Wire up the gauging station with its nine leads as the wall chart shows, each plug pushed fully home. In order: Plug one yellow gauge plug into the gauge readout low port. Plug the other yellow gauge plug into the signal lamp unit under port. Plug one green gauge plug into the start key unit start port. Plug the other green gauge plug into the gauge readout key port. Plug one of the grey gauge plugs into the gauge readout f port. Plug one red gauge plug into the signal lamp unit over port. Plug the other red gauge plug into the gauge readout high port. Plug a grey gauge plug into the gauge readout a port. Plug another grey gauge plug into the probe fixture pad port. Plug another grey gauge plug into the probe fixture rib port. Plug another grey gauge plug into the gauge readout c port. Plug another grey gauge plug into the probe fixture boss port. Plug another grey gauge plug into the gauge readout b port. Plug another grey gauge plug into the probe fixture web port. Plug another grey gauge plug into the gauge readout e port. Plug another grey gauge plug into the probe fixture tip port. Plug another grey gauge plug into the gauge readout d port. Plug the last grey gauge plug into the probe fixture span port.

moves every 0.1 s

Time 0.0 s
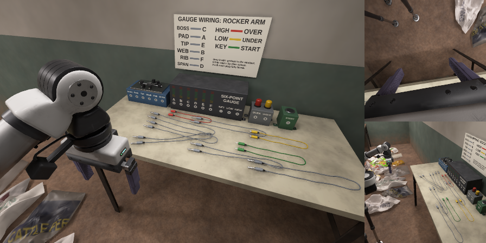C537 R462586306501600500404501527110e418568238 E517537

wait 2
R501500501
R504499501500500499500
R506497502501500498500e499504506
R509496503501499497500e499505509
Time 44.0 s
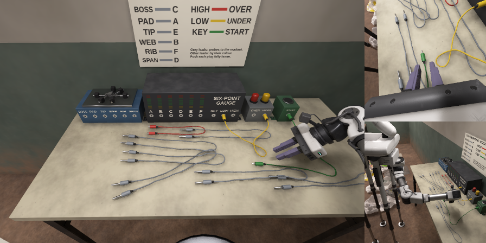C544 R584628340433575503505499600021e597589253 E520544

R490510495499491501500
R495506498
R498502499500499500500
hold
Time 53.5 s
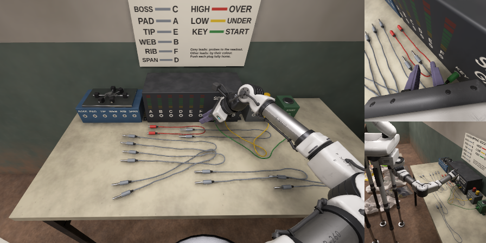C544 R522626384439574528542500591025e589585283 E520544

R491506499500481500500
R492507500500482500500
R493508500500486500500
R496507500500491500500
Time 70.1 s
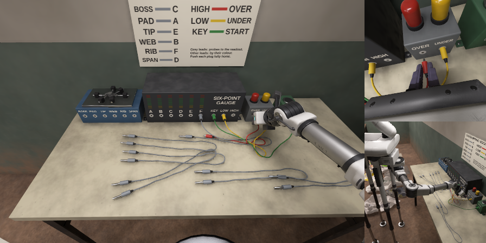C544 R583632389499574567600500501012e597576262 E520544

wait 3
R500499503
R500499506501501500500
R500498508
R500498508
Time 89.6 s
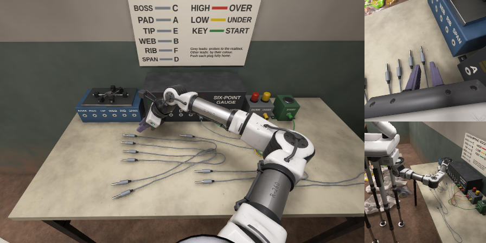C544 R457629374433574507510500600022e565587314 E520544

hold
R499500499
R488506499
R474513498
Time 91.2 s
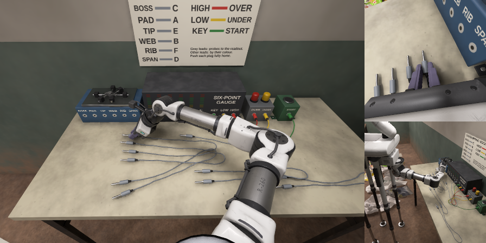C544 R446640373434574507510500600012e559591319 E520544

hold
hold
R500494500500503500500
R500488500500508500500
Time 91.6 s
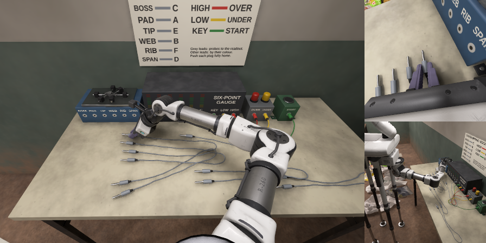C544 R446639373434574508511500599012e559591318 E520544

R501484501500513500500
R502485501500517500500
R503486501500518500500
R503486501500519500500
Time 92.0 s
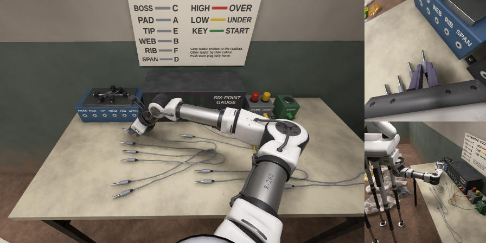C544 R447633374437575522533500595012e562582317 E520544

R504486501500519500500
R505487501501519501500
R507488501501519501500
R509489501500519500500
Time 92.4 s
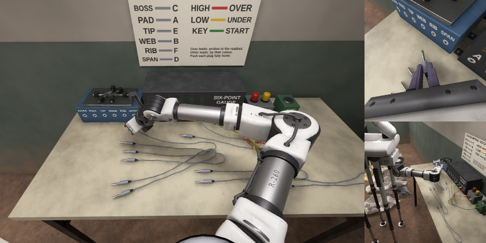C544 R449627374446574540560500580012e563574316 E520544

R511491501500519500500
R513493502500519500500
R514496502500519500500e499496500
R514498502500519500500e498496501
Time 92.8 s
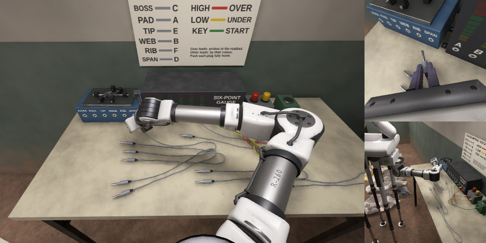C544 R455625375459575553579500561012e563572316 E520544

R514499502501519501500
R515500502501520501500
R515502503500520500500
R514503504500519500500
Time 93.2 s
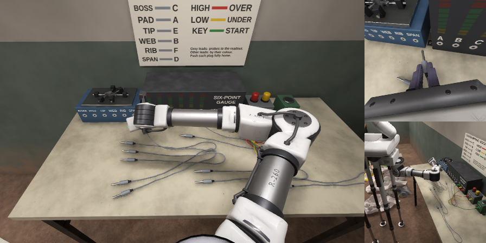C544 R460625376473574561592500540012e562572317 E520544

R512504506500519500500
R511505507500519500500
R509506509500518500500e486500510
R507507509501517500500
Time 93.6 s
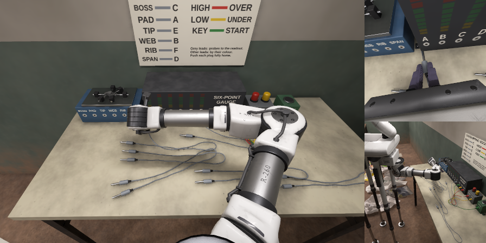C544 R465627379490575566599500514012e558573320 E520544

R504508510500513499500
R502509512500508499500
R501507509
hold
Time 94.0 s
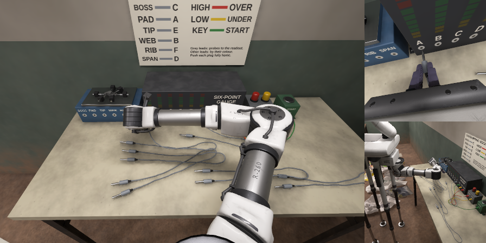C544 R466630383500575567600499501012e553575323 E520544

R500501500
hold
hold
R499500503499500500500
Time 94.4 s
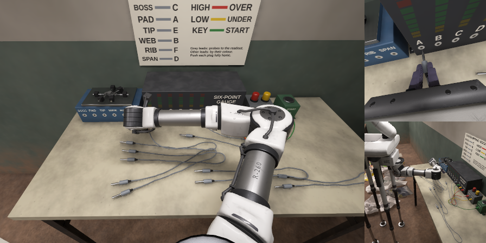C544 R466631383500575567600499501012e553575323 E520544

R498501506498500500500
R499502509498500500500
R499501509
R500500511
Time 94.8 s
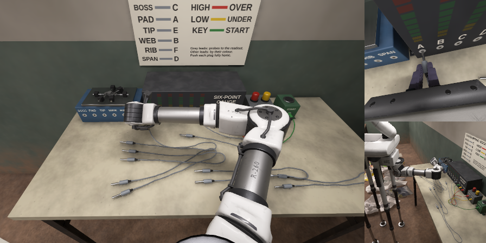C544 R466631386500576565600499501012e552575324 E520544

R500499512
R500500514
R500500514
R500500515
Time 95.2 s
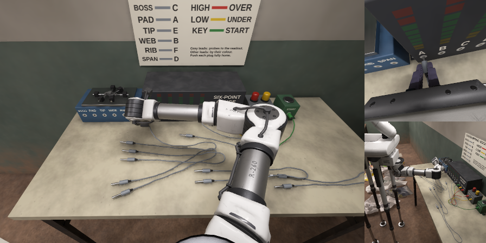C544 R466631390500577564600499501012e550576325 E520544

R500501518
R500502518
hold
R500501509
R500501510
R500501507
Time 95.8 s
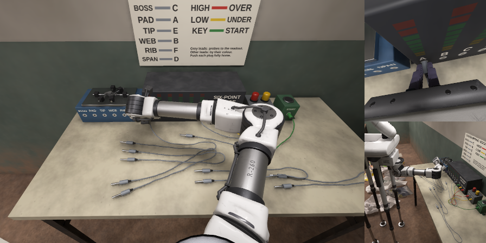C544 R466631394500577563600499501012e549576326 E520544

R500501503
R500500502
R500500502
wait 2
R500500500500500500500
hold
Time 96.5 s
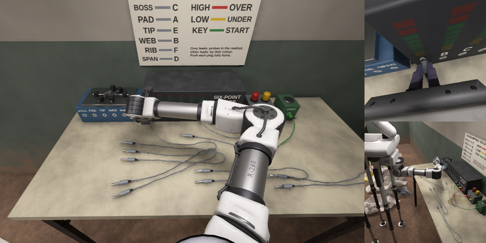C544 R466631393500577564600499501012e549576325 E520544

hold
hold
R500500500500500500510
hold
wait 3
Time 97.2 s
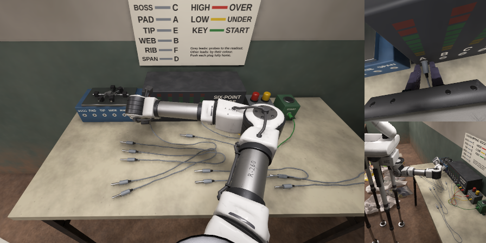C544 R466631393500577564600499501022e549576325 E520544

hold
R500499498
R500492492501498500500
R499486486501494500500
R499486485501488500500
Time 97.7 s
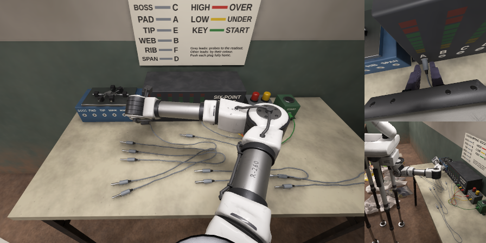C544 R466628390497576565600499505022e552574324 E520544

R498491487500484500500
R498494488500482500500
R497495487500481500500
R497496487500481500500
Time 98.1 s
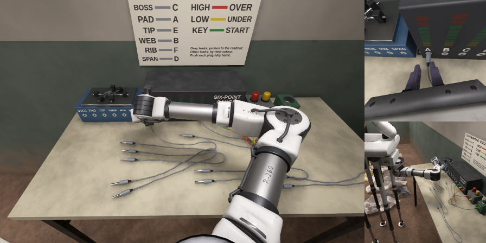C544 R465625385481576563596499529022e560573318 E520544

R497497487500482500500
R497498487500482500500
R497498486500481501500
R496499486500481501500
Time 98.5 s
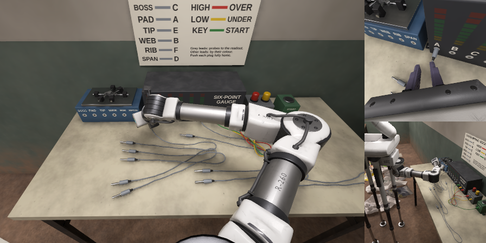C544 R464623379465575556585500553022e567572313 E520544

R496500486500481500500
R496500486500482500500
R497501486499482500500
R496501486499481500500
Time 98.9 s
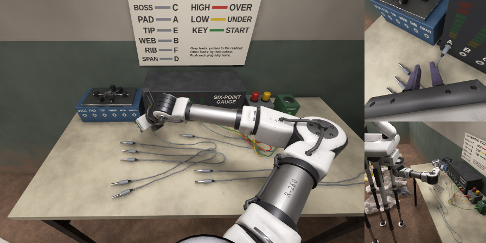C544 R462623373451575545568500574022e571572309 E520544

R496502486500481500500
R495502486500481501500
R495503486500481500500
R495504487500481500500
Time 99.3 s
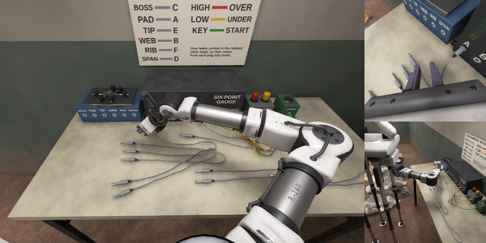C544 R460624368441574532548500588022e573574307 E520544

R495505488500482500500
R494506490499482500500
R493508492499483500500
R493509495500486500500
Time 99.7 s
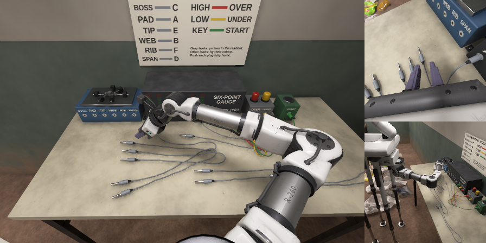C544 R458626363435574514521500598022e572581308 E520544

R494508497500490500500
R497505499
hold
hold
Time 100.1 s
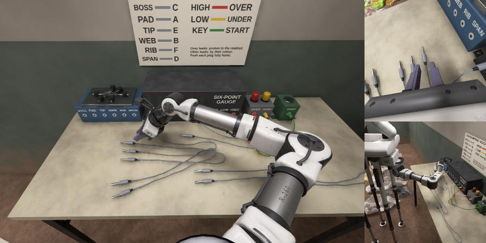C544 R456628363433574508512500599022e571584310 E520544

R498501500
R486508501500499500500
R474516502500498500500
R475522502
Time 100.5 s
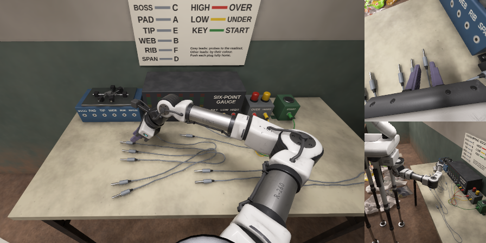C544 R452630363433574508511500599022e567585313 E520544

R484523501
R493517501
R498511500
R500506500
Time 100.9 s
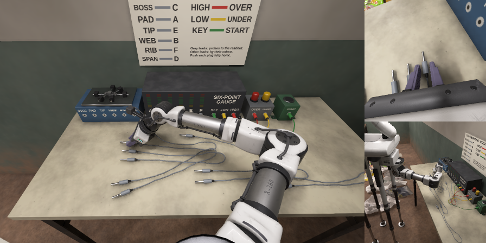C544 R446639363433574507511500599022e563589316 E520544

hold
hold
R500501500500500500478
hold
hold
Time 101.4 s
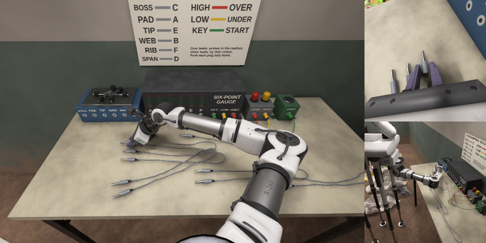C544 R446639363433574507511500599020e563589315 E520544

hold
R500501501501500500500
hold
R500496501501502500500
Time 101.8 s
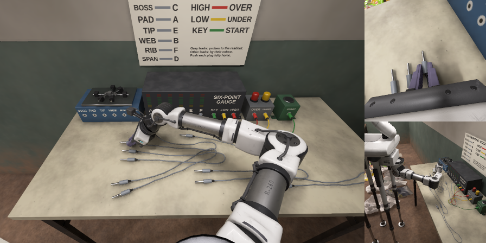C544 R446639363433574507510500599012e563589315 E520544

R499487501500506500500
R497478501500511500500
R494476502500516500500
R488478504500518500500
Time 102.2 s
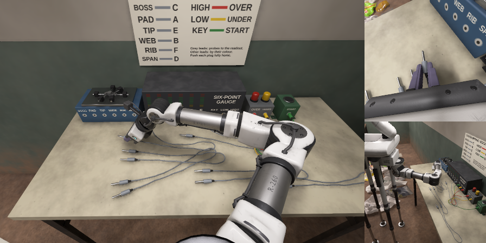C544 R445631364436574519528500596012e564581316 E520544

R483482505500519500500
R479486505501519500500
R477490506501519501500e477484515
R476493506500519501500
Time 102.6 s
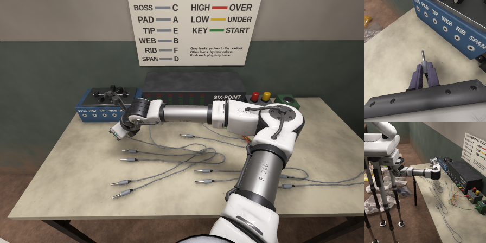C544 R436626366443574535553500585012e556572321 E520544

R476495507500519500500
R476497507500519500500
R475498507501519501500
R475499507501520501500
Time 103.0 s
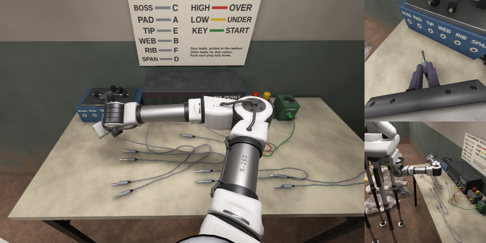C544 R426625369455574549573500568012e543572328 E520544

R475499506500520501500e459499515
R476499506500519500500
R476499507501519500500
R476500507501519501500
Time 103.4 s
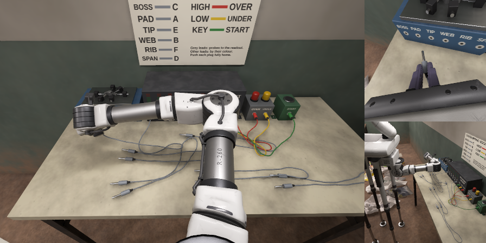C544 R416625372470574560589500545012e525572333 E520544

R476501507500519501500
R477502509500519500500
R477502510500519500500
R479505512500518501500
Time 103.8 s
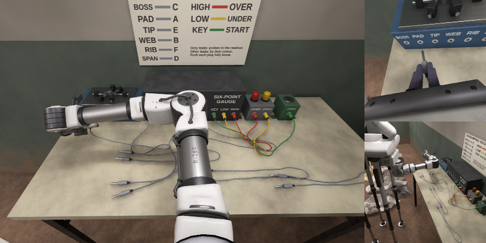C544 R406626375487575565598500519012e505573335 E520544

R483507513501517501500
R488509514501514500500
R493510514500509500500
R497508511500504500500
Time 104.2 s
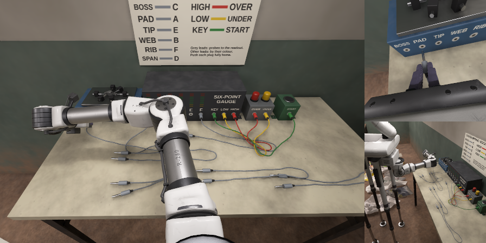C544 R402630381499575566600500501012e492576334 E520544

R500504506
R500501501
hold
hold
R500501504499501500500
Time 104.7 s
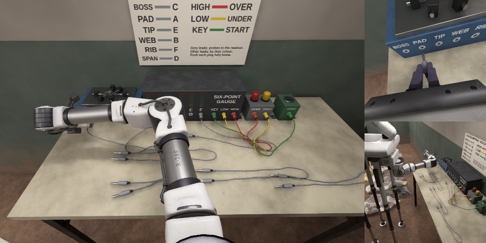C544 R402631382499575567600500502012e491577334 E520544

R500501508498501500500
R500501510
R500500509499500500500
R500500510
